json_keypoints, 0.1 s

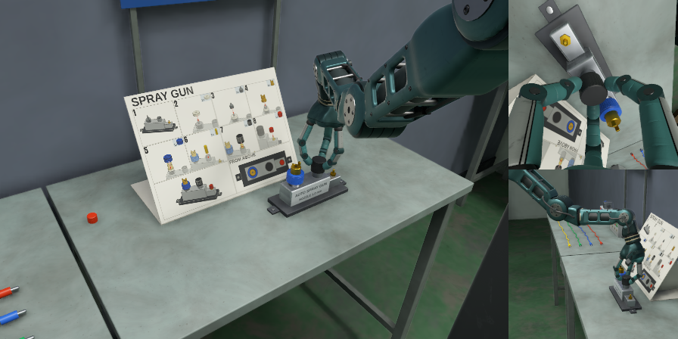R 607 -42 954, -20 13 -97, -81 54 24, 33, tips 0 -26 153, 22 13 153, -21 12 153. Base. Camera -253 303 1498, 83 -17 -54, -18 -98 4
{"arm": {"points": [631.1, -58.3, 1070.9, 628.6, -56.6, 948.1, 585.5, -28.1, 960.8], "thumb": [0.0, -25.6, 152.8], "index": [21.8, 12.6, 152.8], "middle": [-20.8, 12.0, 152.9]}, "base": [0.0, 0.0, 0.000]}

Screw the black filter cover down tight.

{"arm": {"points": [620.1, -67.3, 1070.9, 614.8, -57.7, 950.0, 597.5, -26.4, 958.9], "thumb": [0.0, -17.7, 148.8], "index": [11.8, 7.1, 147.8], "middle": [-10.4, 6.6, 147.4]}}
